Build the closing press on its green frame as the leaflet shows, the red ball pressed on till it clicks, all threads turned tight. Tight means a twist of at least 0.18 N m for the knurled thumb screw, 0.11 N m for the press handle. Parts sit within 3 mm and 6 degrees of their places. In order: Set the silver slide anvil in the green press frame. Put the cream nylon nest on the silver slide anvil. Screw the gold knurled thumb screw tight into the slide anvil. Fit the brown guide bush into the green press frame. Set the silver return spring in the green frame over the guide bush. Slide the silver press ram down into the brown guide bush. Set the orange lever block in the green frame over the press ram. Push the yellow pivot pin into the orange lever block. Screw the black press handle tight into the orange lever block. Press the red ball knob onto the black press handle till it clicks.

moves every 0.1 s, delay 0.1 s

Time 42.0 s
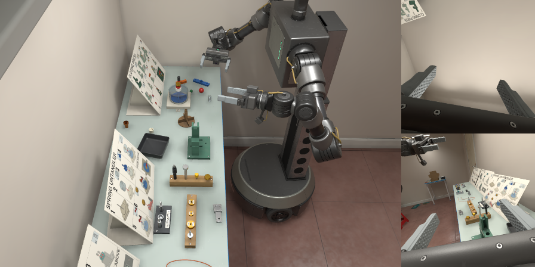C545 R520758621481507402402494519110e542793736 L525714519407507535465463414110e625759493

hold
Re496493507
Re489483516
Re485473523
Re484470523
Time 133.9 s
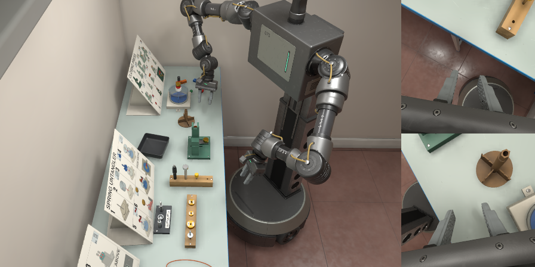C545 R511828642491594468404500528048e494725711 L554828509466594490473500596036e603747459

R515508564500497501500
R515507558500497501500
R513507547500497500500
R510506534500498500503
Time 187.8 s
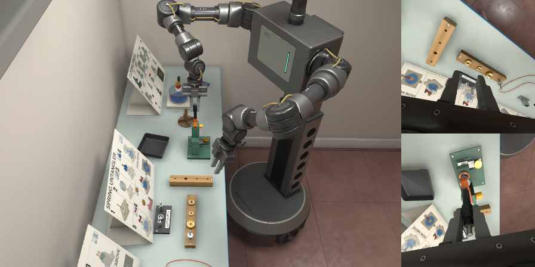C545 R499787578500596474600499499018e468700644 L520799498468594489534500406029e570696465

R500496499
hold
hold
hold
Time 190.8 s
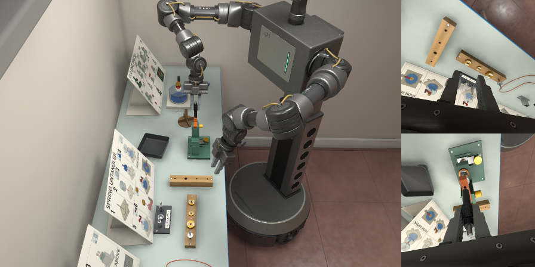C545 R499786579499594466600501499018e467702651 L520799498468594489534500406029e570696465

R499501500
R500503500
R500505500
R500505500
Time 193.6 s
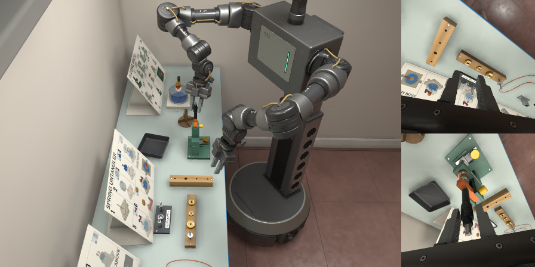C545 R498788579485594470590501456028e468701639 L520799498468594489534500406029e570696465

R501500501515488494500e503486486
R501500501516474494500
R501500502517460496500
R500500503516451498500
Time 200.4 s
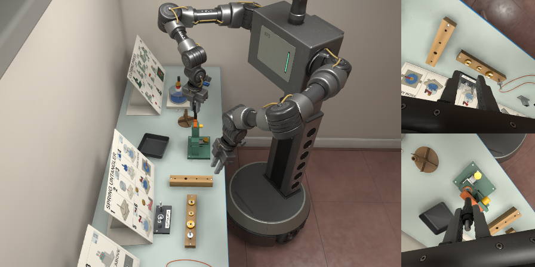C545 R499789580500600500586500449018e470696627 L520799498468594489534500406029e570696465

R500500500500473500500
R500500500500458500500
R500499500500450500500
R500499500500445500500e501494498
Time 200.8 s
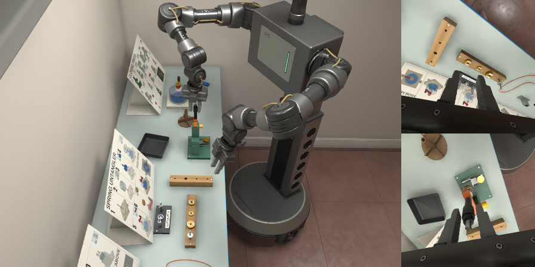C545 R499789580500600500599500487028e470696627 L520799498468594489534500406029e570696465

R500500500500444500500
R500500500500444500500
R500500500500444500500
R500500500500444500500e500493500
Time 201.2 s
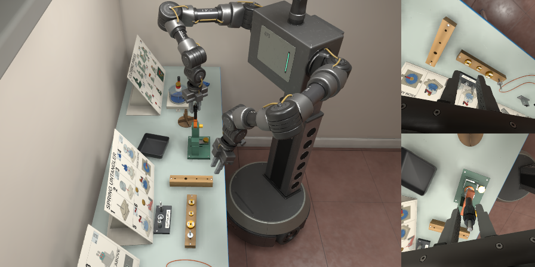C545 R498789580500600500580500560028e471694627 L520799498468594489534500406029e570696465

R501500500500444500500
R501499500500444500500
R501500500500444500500
R500500500500444500500e500494500
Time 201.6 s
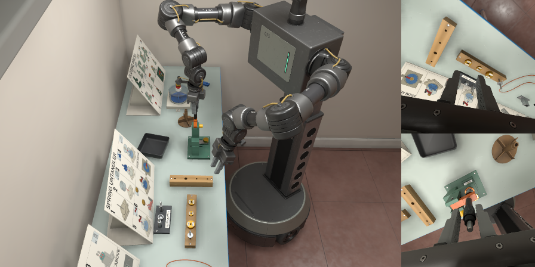C545 R499789580500600500515500599028e471692626 L520799498468594489534500406029e570697465

R499500500500444500500
R499499500500443500500
R500500500500444500500e501494499
R501500500500444500500
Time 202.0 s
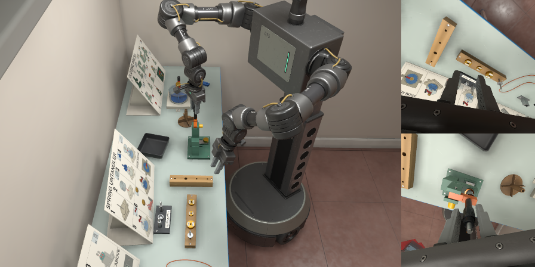C545 R498789580500600500441500581028e472690626 L520799498468594489534500406029e570696465

R501500500500444500500
R500500500500444500500e501494499
R499500500500444500500
R500499500500444500500
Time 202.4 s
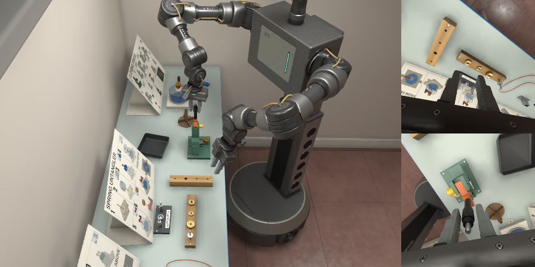C545 R498789580500600500401500517028e472688625 L520799498468594489534500406029e570696465

R500500500500444500500
R500500500500444500500e501493499
R500500500500444500500
R500499500500444500500
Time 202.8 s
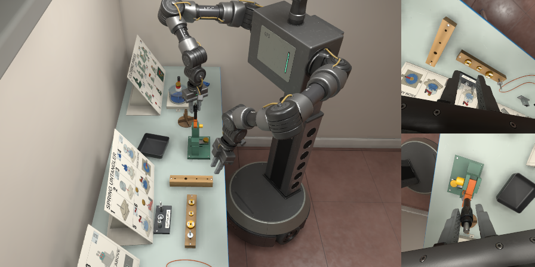C545 R498789580500600500418500443028e473686624 L520799498468594489534500406029e570696465

R501500501500444500500
R500500501500444500500e502495498
R500500500500445500500
R500499500500453500500
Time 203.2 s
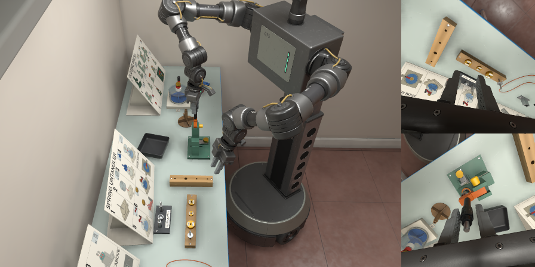C545 R498789580500600500481500402028e473684623 L520799498468594489534500406029e570696465

R501499500500465500487
R500500500500491500500
R500500500500517500500e501499498
R500500500500539500494
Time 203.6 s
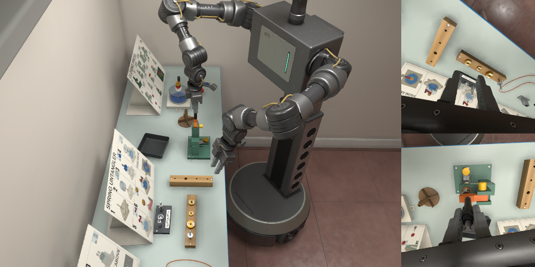C545 R499789580500600500514500401018e474683623 L520799498468594489534500406029e570696465

R500500499500551500500
R500500499500556500500
R500500499500556500500
R500501499499556500500e499504502
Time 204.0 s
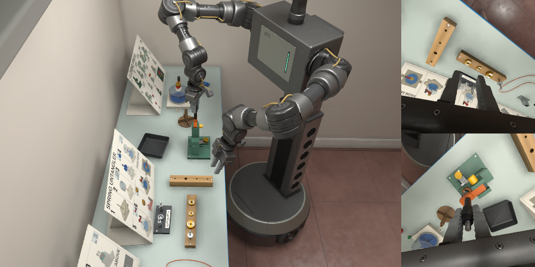C545 R499789580500600501449500414018e473685623 L520799498468594489534500406029e570696465

R500501499499557500500
R500501499499556500500
R500501498499556500500
R499501498499556500500
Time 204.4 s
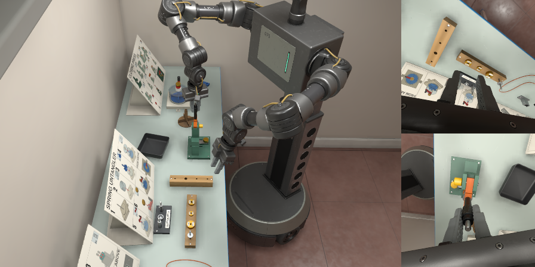C545 R499789580500600500403500475018e473686624 L520799498468594489534500406029e570697465

R499501498499557500500e499503502
R499501498499557500500
R499501498500556501500
R499501498500556501500
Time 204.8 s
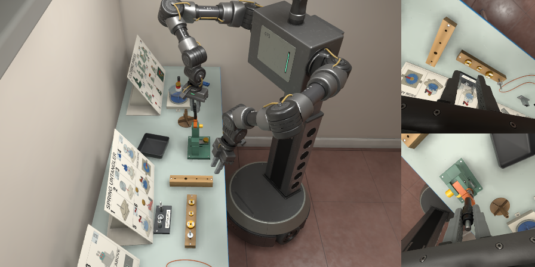C545 R499789580501600500413500550018e472688625 L520799498468594489534500406029e570697465

R499501498500556501500
R498501499499556501500
R498501499499557501500e499504502
R498501499499557501500
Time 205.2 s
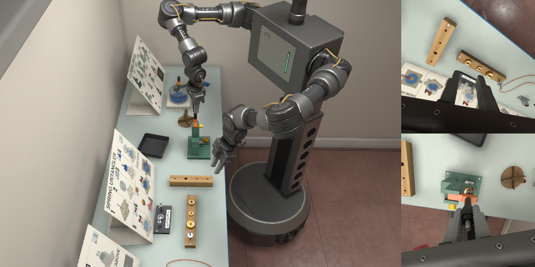C545 R499789580500600500473500596018e471691626 L520799498468594489534500406029e570697465

R499501499500556500500
R499501499500556500500
R499501499500556500500e499503501
R499501499500557501500
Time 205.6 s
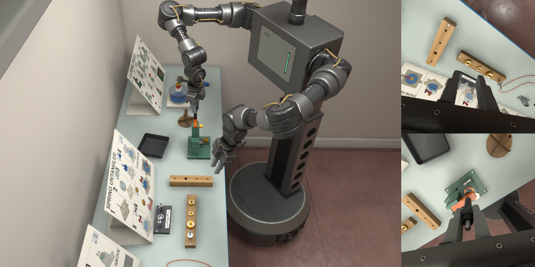C545 R499789580501600500548499588018e471693627 L520799498468594489534500406029e570697465

R499501499500556501500
R499501499500556501500
R499501499499556501500
R499501499499557501500e499504502
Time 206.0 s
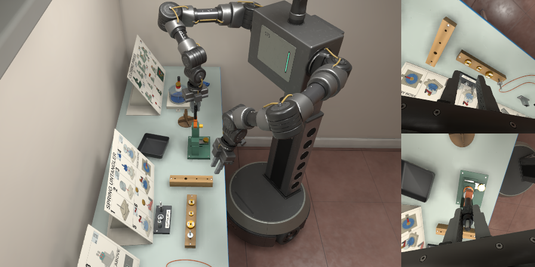C545 R499789580500600501596499530018e471695627 L520799498468594489534500406029e570696465

R499501500499555501500
R499500499499548500500
R499500499499537500500e501499500
R499500499500522500500
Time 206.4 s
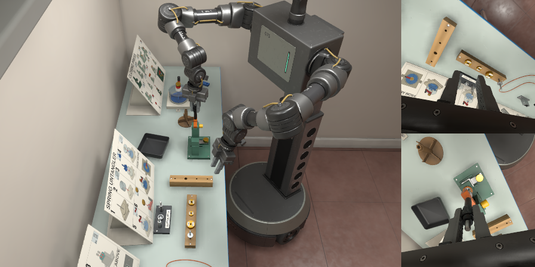C545 R499789580500600500592500461018e470697628 L520799498468594489534500406029e570696465

hold
hold
hold
R500501500499487501510
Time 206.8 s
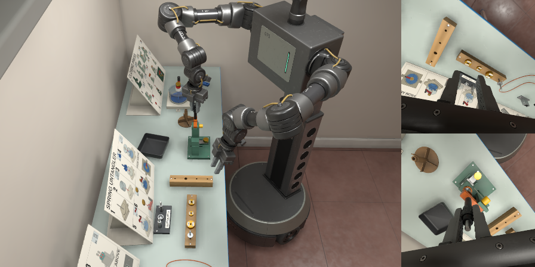C545 R499789580500600500586500449018e470696627 L520799498468594489534500406029e570696465

R500501500499473501500e500496500
R500500500500458500500
R500499500500450500500
R500500500500445500500e501494498
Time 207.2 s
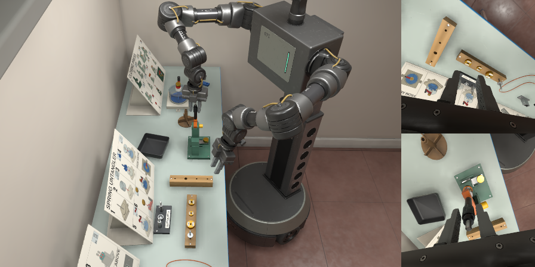C545 R498789580500600500599500487028e471694627 L520799498468594489534500406029e570696465

R500500500500444500500
R500500500500444500500
R501500500500444500500
R500500500500444500500e502494497
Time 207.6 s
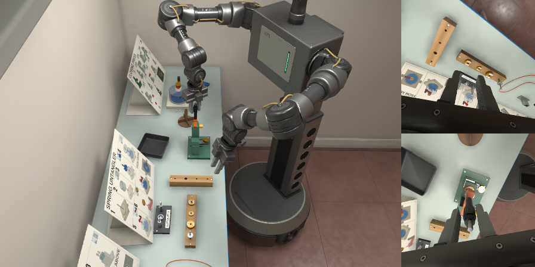C545 R499789580500600500580500560028e471693626 L520799498468594489534500406029e570696465

R500500500500444500500
R500499500500444500500
R500499501500443500500
R500500500500444500500e501494498
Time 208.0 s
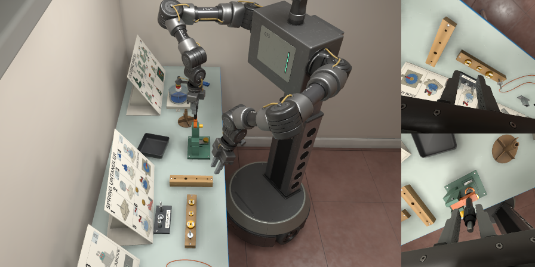C545 R499789580500600500516500599028e471691626 L520799498468594489534500406029e570697465

R500500500500443500500
R500500500500444500500
R500500500500444500500e501494499
R500500500500444500500
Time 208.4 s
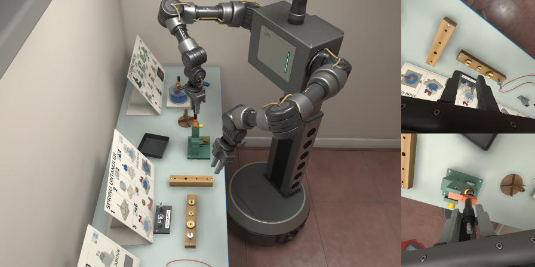C545 R498789580500600500442500581028e472689625 L520799498468594489534500406029e570696465

R500500500500444500500
R501500500500444500500
R500500500500444500500e501493499
R500500500500444500500
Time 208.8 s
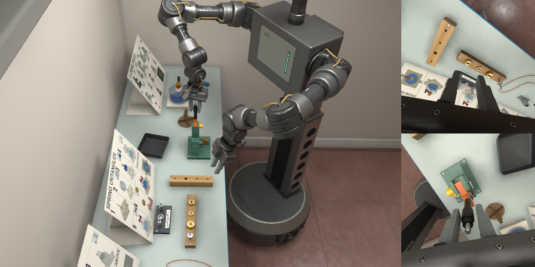C545 R499789580500600500401500517028e473687624 L520799498468594489534500406029e570696465

R500499500500444500500
R501499500500444499500e502494498
R500500500500444499500
R500500500500444500500
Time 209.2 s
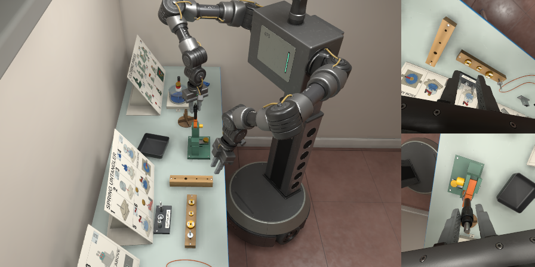C545 R499789580500600500417500444028e473685623 L520799498468594489534500406029e570696465

R500500500500444500500
R500500500500444500500e503494496
R500500500500445500500
R500500501500452500500
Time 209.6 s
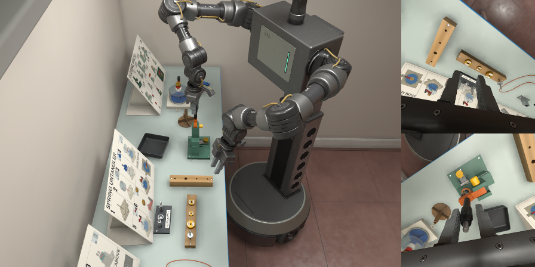C545 R498789580500600500480500402028e474683622 L520799498468594489534500406029e570696465

R500500501500465500487
R500500501500491500500
R500499500500518500500
R500500500500539500494e499501501
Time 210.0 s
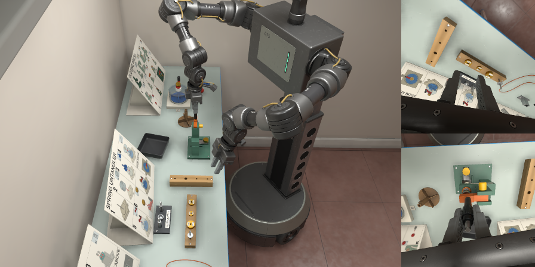C545 R499789580500600500514500401018e475682622 L520799498468594489534500406029e570696465

R500500499500551500500
R500500499500556500500
R500500499499556500500
R500500499499556500500e498504504
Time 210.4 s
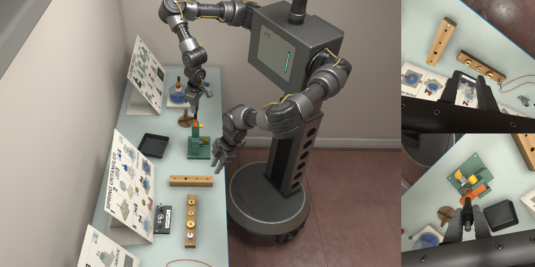C545 R499789580500600501448501415018e474683622 L520799498468594489534500406029e570696465

R500500499499556500500
R500500498499556500500
R500500498499556501500
R500500498499557501500e499505501
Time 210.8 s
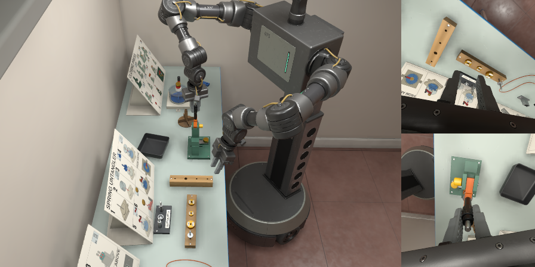C545 R499789580500600501403500475018e473685623 L520799498468594489534500406029e570696465

R499500498499557501500
R499500498499556500500
R499500498499556500500
R499500498500556501500e499504500
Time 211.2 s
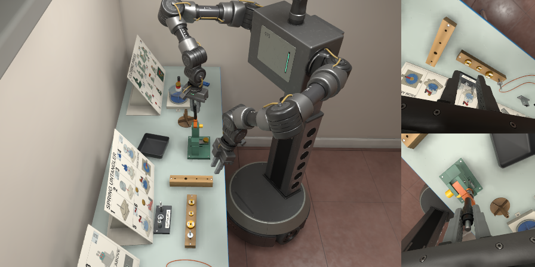C545 R499789580501600500413500550018e472687624 L520799498468594489534500406029e570696465

R499500499500557501500
R499500499500557501500
R499501499499556501500e499504502
R498500499500556501500
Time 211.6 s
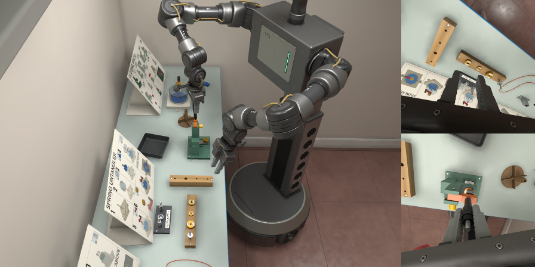C545 R499789580500600500474500596018e472690625 L520799498468594489534500406029e570696465

R498500499500555501500
R499500499500556501500
R499500499499556501500e499504502
R499500500499556501500
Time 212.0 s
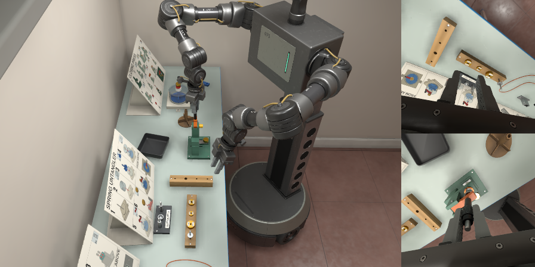C545 R499790580500600501549499587018e471692626 L520799498468594489534500406029e570696465

R499500500499556500500
R499500499500556500500
R499500499500556500500e500503500
R500500499500556501500
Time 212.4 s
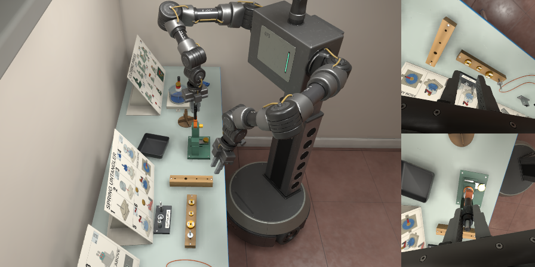C545 R499790580501600501596499529018e471694627 L520799498468594489534500406029e570696465

R500500499499554501500
R500500499499548501500
R500500500499538500500
R500500500500522500500
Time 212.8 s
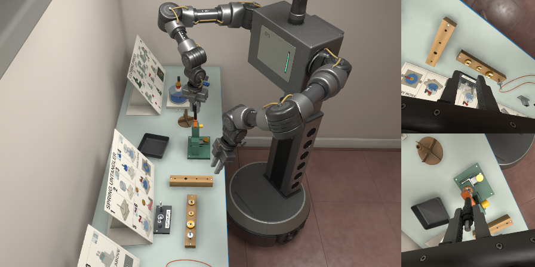C545 R499790580500600500592500460018e471695627 L520799498468594489534500406029e570696465

R500500500500509500500
hold
hold
R500500500499487500510e502496498
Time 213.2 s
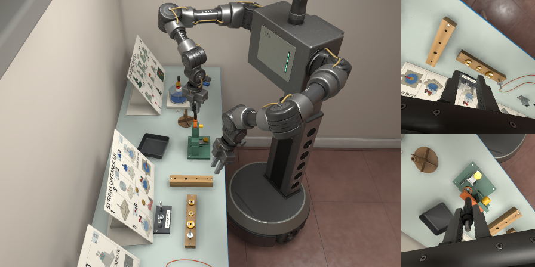C545 R499790580500600500586500448018e470696627 L520799498468594489534500406029e570696465

R500500500499472500500
R500500500500458500500
R500500500500450500500
R500500500500445500500
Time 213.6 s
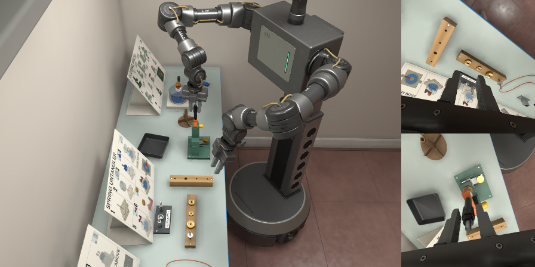C545 R499790580500600500599500487028e471695627 L520799498468594489534500406029e570696465

R500499500500444500500e501493498
R500499500500443500500
R500499500500444500500
R501501500500444500500e501495498
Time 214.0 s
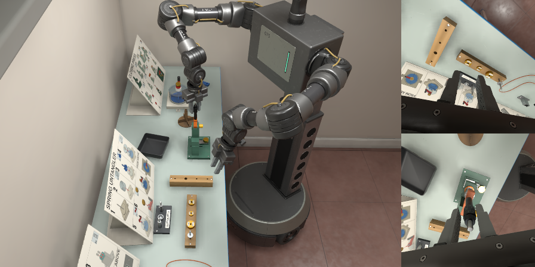C545 R498789580500600500580500560028e471693626 L520799498468594489534500406029e570696465

R500500500500444500500
R500500500500444500500
R500499500500444500500
R500500500500444500500e502494497
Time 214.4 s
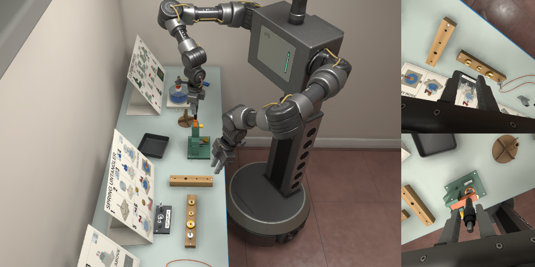C545 R499790580500600500515500599028e471691626 L520799498468594489534500406029e570696465

R500500500499444500500
R500500500499445500500
R500499500500444500500e502494497
R500500501500443500500
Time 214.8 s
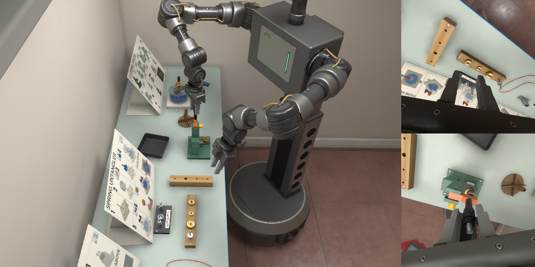C545 R498790580500600500442500582028e472689625 L520799498468594489534500406029e570697465

R500500500500444500500
R500500500500444500500e502494497
R500500500500444500500
R500500500500444500500
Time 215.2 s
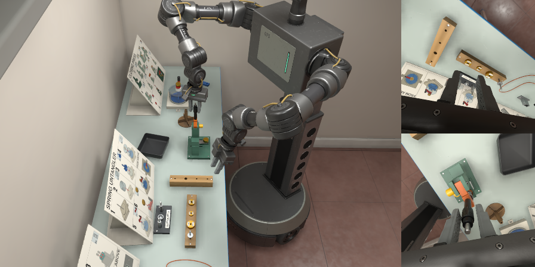C545 R498790580500600500401500517028e473687624 L520799498468594489534500406029e570696465

R500500500500444500500
R500499500500444500500e502493498
R500500500500444500500
R501500500500444500500
